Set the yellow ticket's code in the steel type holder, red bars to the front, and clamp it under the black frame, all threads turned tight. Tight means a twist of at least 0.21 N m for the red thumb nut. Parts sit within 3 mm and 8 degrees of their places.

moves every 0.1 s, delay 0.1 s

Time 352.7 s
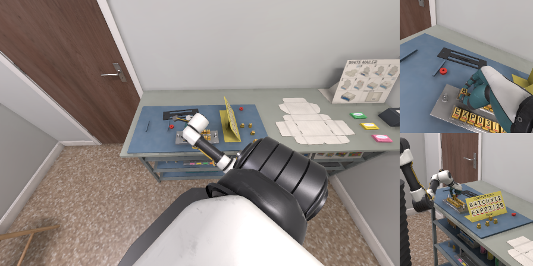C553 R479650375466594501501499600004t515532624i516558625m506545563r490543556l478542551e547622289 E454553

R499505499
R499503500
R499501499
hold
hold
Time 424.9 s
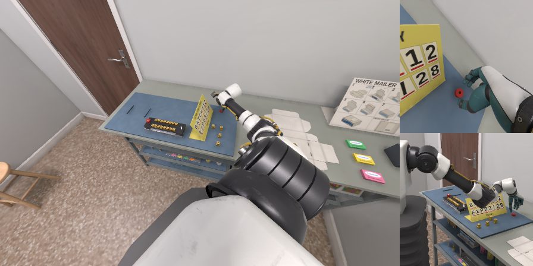C553 R538652427500600500493500600040t515520625i524575625m506574625r490540566l478539560e559595324 E454553

hold
hold
hold
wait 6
R499497498
hold
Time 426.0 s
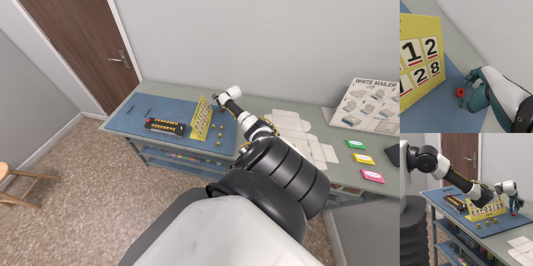C553 R539655427499600500491500600040t515520625i524575625m506574625r490540566l478539560e557596324 E454553

hold
hold
R500500499501499499500
R499502500
R499506500
R499509499t500506500i500495500m500495500
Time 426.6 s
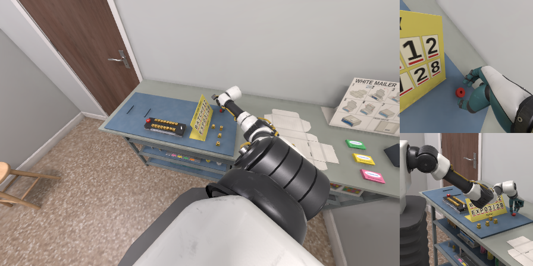C553 R539656428500600500490500600040t515520625i524575625m506574625r490540566l478539560e557596324 E454553

R499511498
R499509499t500506500i500495500m500495500
R500505499t500505500i500495500m500495500
R500503498t500505500i500495500m500495500
Rt500505500i500495500m500495500
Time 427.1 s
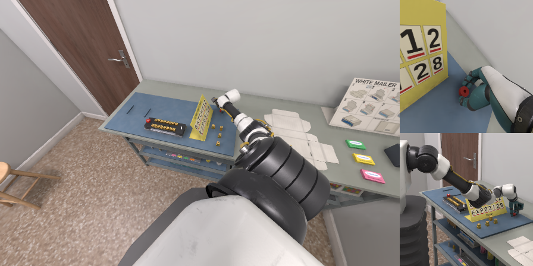C553 R539661428500600500490500600026t515527625i524568625m506567626r490540566l478539560e553598324 E454553

Rt500500499i500498500m500494500
Rt500504499m500498499
Rt501510497i499497499m500497498r500500498l501500498
Rt501515496i499495498m500496497r500500497
R500497499t501511497m500496498l501500497
